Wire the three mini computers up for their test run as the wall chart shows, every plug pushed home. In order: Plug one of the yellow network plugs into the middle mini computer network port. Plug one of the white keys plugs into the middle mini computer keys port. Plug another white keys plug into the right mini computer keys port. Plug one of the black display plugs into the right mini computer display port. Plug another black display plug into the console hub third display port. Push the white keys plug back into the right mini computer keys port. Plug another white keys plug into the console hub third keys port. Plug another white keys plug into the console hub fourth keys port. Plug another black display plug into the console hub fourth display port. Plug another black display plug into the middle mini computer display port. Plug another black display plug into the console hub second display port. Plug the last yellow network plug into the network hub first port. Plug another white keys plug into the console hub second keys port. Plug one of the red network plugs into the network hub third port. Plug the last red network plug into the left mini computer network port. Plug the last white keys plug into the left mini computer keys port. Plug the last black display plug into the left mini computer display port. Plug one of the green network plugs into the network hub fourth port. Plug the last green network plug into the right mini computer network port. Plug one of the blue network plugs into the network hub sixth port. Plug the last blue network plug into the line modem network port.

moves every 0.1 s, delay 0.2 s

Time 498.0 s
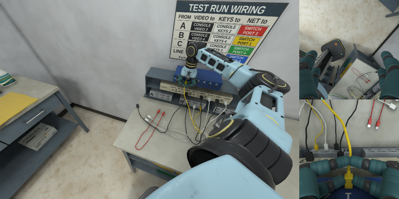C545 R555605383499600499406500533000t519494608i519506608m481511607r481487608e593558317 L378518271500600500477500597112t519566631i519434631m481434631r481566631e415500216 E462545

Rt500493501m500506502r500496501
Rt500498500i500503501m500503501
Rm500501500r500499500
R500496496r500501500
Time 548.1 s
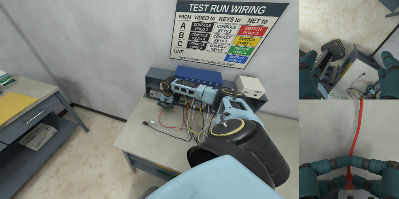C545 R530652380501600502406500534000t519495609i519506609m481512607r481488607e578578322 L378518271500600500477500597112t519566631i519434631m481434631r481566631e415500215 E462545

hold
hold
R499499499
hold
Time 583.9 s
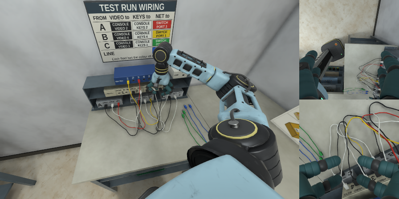C545 R514599358500600500405500531024t519480609i519521609m481520609r481480609e580565326 L378518271500600500477500597112t519566631i519434631m481434631r481566631e415500215 E462545

R511507499500499500500
R519513499500498500500
R526518500500495500500
R534525500499492500500
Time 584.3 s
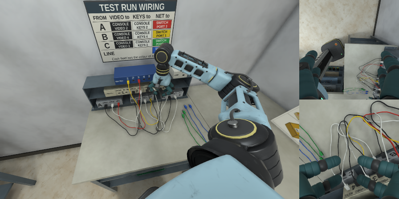C545 R516600358500600500405500531024t519480609i519520609m481520609r481480609e581564324 L378518271500600500477500597112t519566631i519434631m481434631r481566631e415500215 E462545

R542530501499488500500
R550535501499484501500
R556538501499481501500
R559541501498480500500
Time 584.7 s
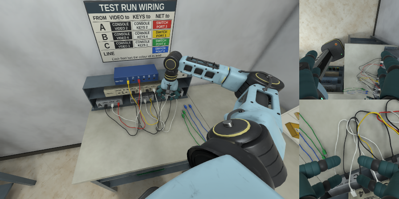C545 R528610359500600499402500520024t519480609i519520609m481520609r481480609e591558319 L378518271501600500477500597112t519566631i519434631m481434631r481566631e415500215 E462545

R559543502498481500500
R555547502499485500500
R548552502500489500500
R536554501
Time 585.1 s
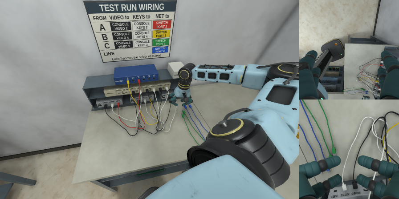C545 R547624360500600496400500498024t519480609i519520609m481520609r481480609e598545311 L378518271500600500477500597112t519566631i519434631m481434631r481566631e415500215 E462545

R524553500500497499500
R514547499
R508541498
R504531498
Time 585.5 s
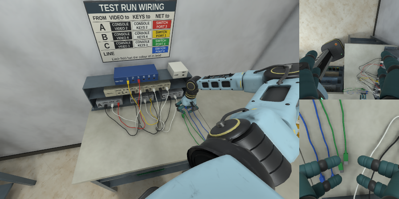C545 R559643361500600496400499490024t519480609i519520609m481520609r481480609e598546310 L378518271500600500477500597112t519566631i519434631m481434631r481566631e415500215 E462545

R503523498501500500500
R502513499
hold
hold
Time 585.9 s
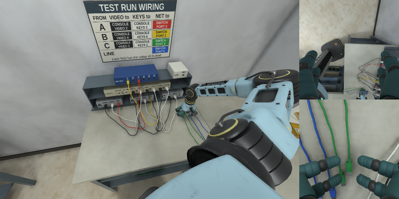C545 R561654361500600496401500490024t519480609i519520609m481520609r481480609e596552313 L378518271500600500477500597112t519566631i519434631m481434631r481566631e415500215 E462545

hold
hold
R500499493t500501499i500498499m500498499r500502499
R500500487t500503499i500495498m500495498r500505498
R500500481499500500500t500501499i500498499m500498499r500502499
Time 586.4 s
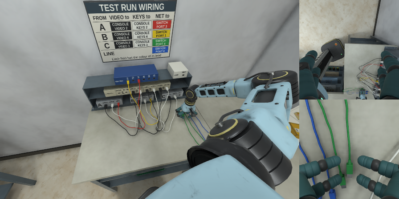C545 R561655361500600496401500490024t519480609i519520609m481520609r481480609e596553313 L378518271500600500477500597112t519566631i519434631m481434631r481566631e415500215 E462545

R500501479t500503499i500496498m500496498r500504498
R500504484t500500501i500501501m500501501r500499501
R500508491
R500511497i500502502
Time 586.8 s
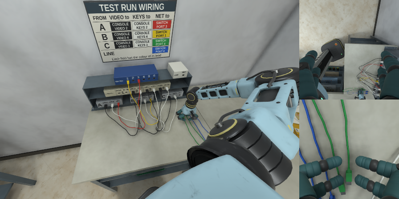C545 R562655355500600496400500490018t519483608i519517607m481516607r481484607e597550312 L378518271500600500477500597112t519566631i519434631m481434631r481566631e415500215 E462545

R500513499
R500512500
R500510499
R500507499
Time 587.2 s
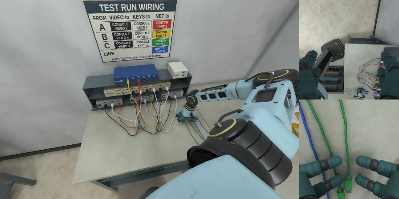C545 R562659354500600495401500490020t519482609i519518609m481518609r481482609e597552312 L378518271500600500477500597112t519566631i519434631m481434631r481566631e415500215 E462545

R500505499
R500502501
R500500503
R499499506
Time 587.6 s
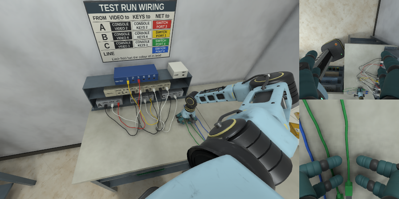C545 R562662354500600495401500490020t519482609i519519609m481518609r481482609e596554313 L378518271500600500477500597112t519566631i519434631m481434631r481566631e415500215 E462545

R499499508
R499499509
R499499509
R498499507
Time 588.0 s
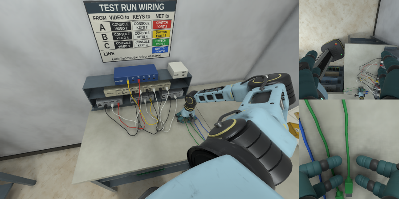C545 R562662357500600495401500490020t519482609i519519609m481518609r481482609e596556314 L378518271500600500477500597112t519566631i519434631m481434631r481566631e415500215 E462545

R499499506501500499500
R500501504507500500500
R500503502512500501500
R500502499511500501500
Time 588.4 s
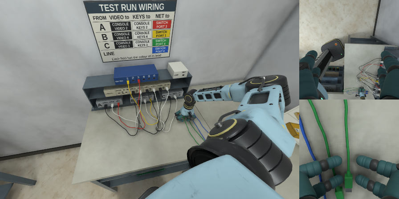C545 R561662360500600496401500490020t519482609i519519609m481518609r481482609e595558314 L378518271500600500477500597112t519566631i519434631m481434631r481566631e415500215 E462545

hold
hold
R500501499
Rt500499500
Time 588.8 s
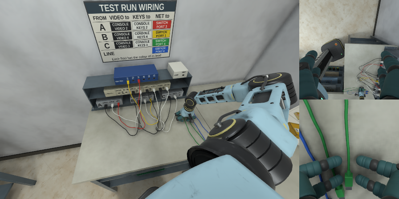C545 R561663361500600507400500490020t519482609i519518609m481518609r481482609e596555314 L378518271500600500477500597112t519566631i519434631m481434631r481566631e415500216 E462545

Rt500504500i500496500m500495500r500505500
hold
Rt500504500i500496500r500505500
Rt500504501i500496501m500495500r500505500
Rt500504501i500496501m500501500r500499500
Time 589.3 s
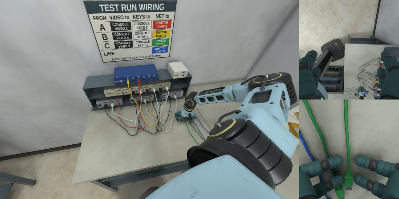C545 R561663361500600507400500490015t519485608i519516608m481515609r481485609e596555314 L378518271500600500477500597112t519566631i519434631m481434631r481566631e415500216 E462545

Rt500504501i500496501m500501500r500499500
Rt500505501i500496501
Rt500505501i500495501
Rt500505501
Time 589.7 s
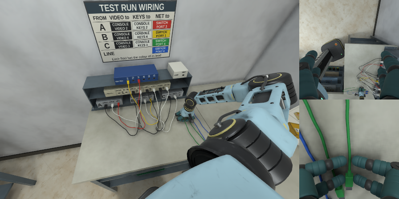C545 R561663361500600507400500490005t519490609i519511609m481515609r481486609e596555314 L378518271500600500477500597112t519566631i519434631m481434631r481566631e415500216 E462545

Rt500505500i500495500
Ri500497500
Rt500505496i500492494m500492495r500508495
Rt500509491i500485487m500485489r500515489
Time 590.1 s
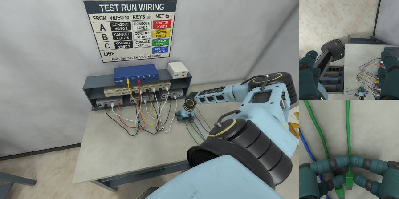C545 R561663361500600507401500490000t519494610i519508610m481515609r481486609e596555314 L378518271500600500477500597112t519566631i519434631m481434631r481566631e415500216 E462545

Rt500512488i500481482m500481484r500519484
R500501499501500500500m500483486
Ri500482484r500517486
hold
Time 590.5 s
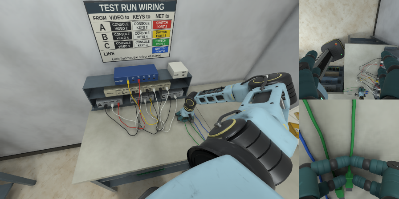C545 R561663361500600506400500490000t519495608i519507608m481512608r481488608e596555313 L378518271500600500477500597112t519566631i519434631m481434631r481566631e415500216 E462545

hold
R500494499
R500487498
R499478499
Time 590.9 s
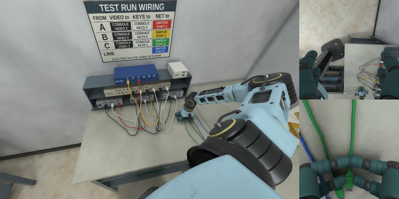C545 R561663361499600507401500490000t519496608i519507608m481512608r481488608e596555313 L378518271500600500477500597112t519566631i519434631m481434631r481566631e415500215 E462545

R498470498
R497461499
R496453499
R495445500e507473486
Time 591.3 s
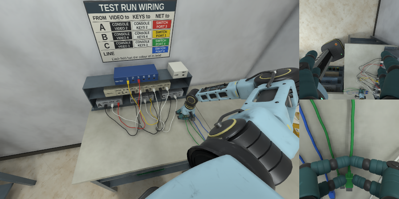C545 R561655360500600507400500490000t519496608i519507608m481512608r481488608e597551312 L378518271500600500477500597112t519566631i519434631m481434631r481566631e415500215 E462545

R492440500
R482439502
R471442503499499500500
R461447504499498500500
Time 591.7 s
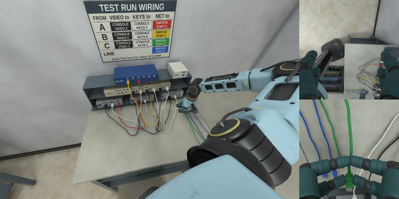C545 R558637361500600508401500490000t519496608i519507608m481512608r481488608e599541308 L378518271500600500477500597112t519566631i519434631m481434631r481566631e415500215 E462545

R455450505
R452452506498498500500
R450454506498497500500
R448456506
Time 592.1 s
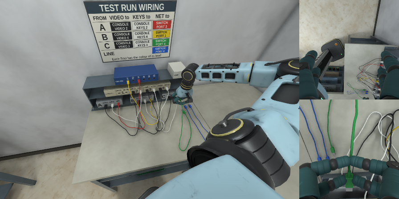C545 R545619362500600507401501488000t519496608i519507608m481512608r481488608e599540308 L378518271500600500477500597112t519566631i519434631m481434631r481566631e415500215 E462545

R446459506499497501500
R443465506499497501500
R440472507499497500500
R436482507499497500500e436532535
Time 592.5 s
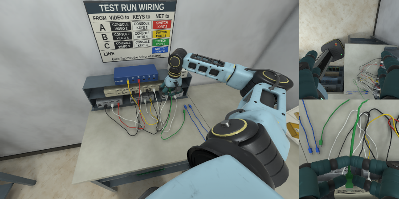C545 R528604365499600505401500484000t519496608i519507608m481512608r481488608e593555317 L378518271500600500477500597112t519566631i519434631m481434631r481566631e415500215 E462545

R435492508e438514530
R441501514500498499500e443503524
R451508520e449503517
R466511524
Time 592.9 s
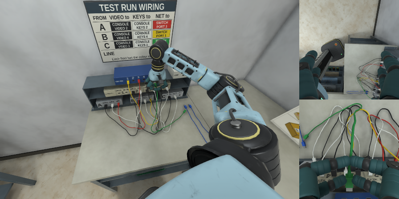C545 R507599368499600503402500482000t519496608i519507608m481512608r481488608e573568328 L378518271500600500477500597112t519566631i519434631m481434631r481566631e415500215 E462545

R478513525501499501500
R488512523
R494509518
R497505510
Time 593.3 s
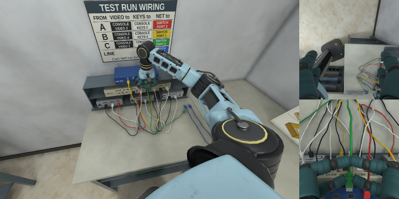C545 R496603376500600502402500480000t519496608i519507608m481512608r481488608e558569333 L378518271500600500477500597112t519566631i519434631m481434631r481566631e416500215 E462545

R498502504
R499500500501500500500
hold
hold
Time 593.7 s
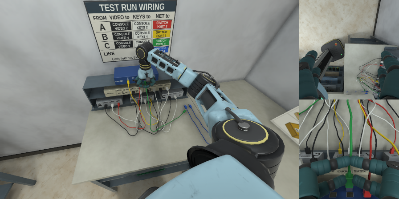C545 R495605380499600503402500480000t519496608i519507608m481512608r481488608e555569333 L378518271500600500477500597112t519566631i519434631m481434631r481566631e415500215 E462545

R499500503502500503500
R498501506502499506500
R498501507
R499500506
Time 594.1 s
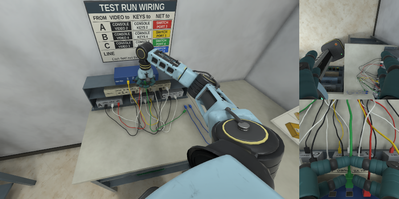C545 R494605381498600504402498480000t519496608i519507608m481512608r481488608e555569333 L378518271500600500477500597112t519566631i519434631m481434631r481566631e415500215 E462545

R498499506501500501500
R498499506
R499499506
R499498507
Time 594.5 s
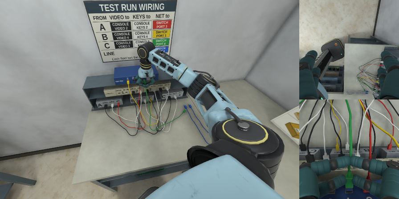C545 R493605383494600505402495479000t519496608i519507608m481512608r481488608e555569333 L378518271500600500477500597112t519566631i519434631m481434631r481566631e415500215 E462545

R498499511
R497499515
R497500515
R498500513
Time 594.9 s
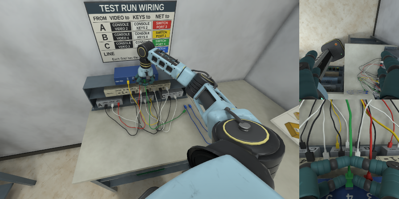C545 R493605387494600505402495480000t519496608i519507608m481512608r481488608e552569335 L378518271500600500477500597112t519566631i519434631m481434631r481566631e415500216 E462545

R498500510
R499500508
R500500504
R501500500
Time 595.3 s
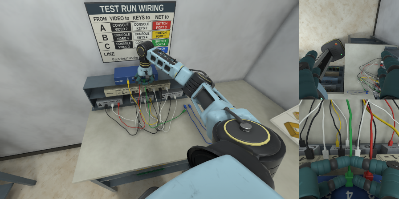C545 R492605389494600506402495479000t519496608i519507608m481512608r481488608e549568336 L378518271500600500477500597112t519566631i519434631m481434631r481566631e415501218 E462545

R500500499
R500500499
hold
hold
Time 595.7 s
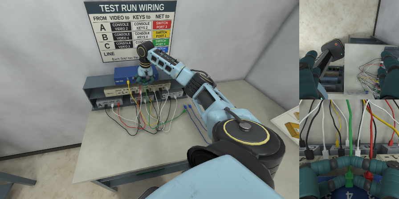C545 R492605387494600506402495480000t519496608i519507608m481512608r481488608e551569334 L378518271501600500477500597112t519566631i519434631m481434631r481566631e415500216 E462545

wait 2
R501499500t500509492i500485487m500485488r500515488
R501497500t500501497i500494494m500492494r500508494
R501493499t500491500i500505499m500501499r500499499
R501487496t500491501i500507501m500502501r500498501
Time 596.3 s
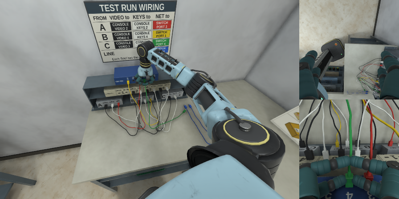C545 R493605387494600506402495480000t519496608i519507608m481512608r481488608e552569334 L378518271500600500477500597112t519566631i519434631m481434631r481566631e415500215 E462545

R503482487t500486501i500515501m500508501r500491501
R508482476t500490501i500511501m500508501r500491501
R520485470499503500500t500494500m500506500r500494500
R535490470499508499500t500499500i500502500m500502500r500499500
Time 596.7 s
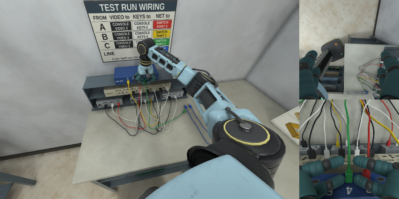C545 R493601384494600506402495480017t519483609i519516609m481517609r481483609e553568334 L378518271500600500477500597112t519566631i519434631m481434631r481566631e416500215 E462545

R550495477497517499500
R561498485496525498500
R567500491495532498500
R570501494495536498500
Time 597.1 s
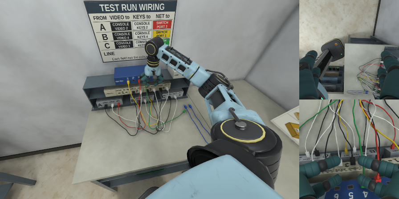C545 R505598376495600506400495492024t519480609i519520609m481520609r481480609e565568331 L378518271501600500477500597112t519566631i519434631m481434631r481566631e415500215 E462545

R571501495495539499500
R571500495495540499500
R571501495495538499500
R569504496495534500500
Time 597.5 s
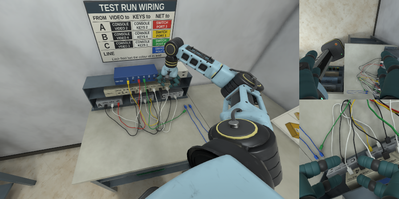C545 R529599375498600502406497534024t519480609i519520609m481520609r481480609e583562324 L378518271501600500477500597112t519566631i519434631m481434631r481566631e415500215 E462545

R562519497496526500500
R552535497498518500500
R536553497
R522564497500504500500
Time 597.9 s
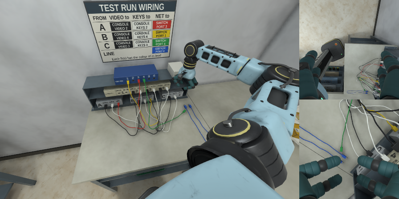C545 R551603374497600497425500566024t519480609i519520609m481520609r481480609e596550314 L378518271500600500477500597112t519566631i519434631m481434631r481566631e415500215 E462545

R512571497
R507572497
R505568497
R503562497
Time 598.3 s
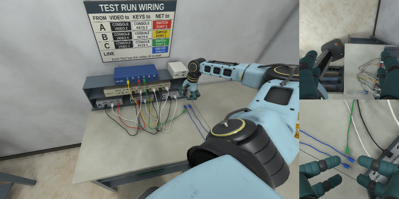C545 R559625374497600496429500571024t519480609i519520609m481520609r481480609e597547311 L378518271500600500477500597112t519566631i519434631m481434631r481566631e415500215 E462545

R502553497
R501545497
R500534498
R500525498
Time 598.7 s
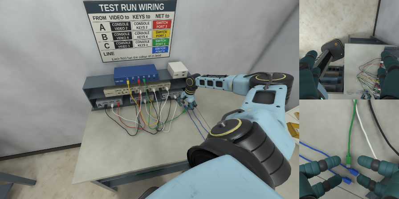C545 R561648373497600496429501571024t519480609i519520609m481520609r481480609e594557315 L378518271500600500477500597112t519566631i519434631m481434631r481566631e415500215 E462545

R500514499
hold
hold
hold
